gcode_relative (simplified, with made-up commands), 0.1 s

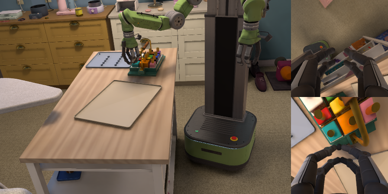R 411 -419 87, 2 -1 -100, 26 96 -1, 10, tips 18 -14 146, 18 12 146, -18 7 144, -18 -5 144. L 528 239 206, 0 0 -100, 94 -34 0, 22, tips 18 19 146, 18 -19 146, -18 -19 146, -18 19 147. Base. Camera 1790 441 768, -75 -43 -49, -45 89 -9

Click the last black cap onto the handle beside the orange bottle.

T1 G91 G1 X1.8 Y12.5 Z-4.9 A0.2 B0.4 C-1.4 S0.0
T2 G91 G1 X0.0 Y0.0 Z0.0 A0.0 B0.0 C0.0 S22.2
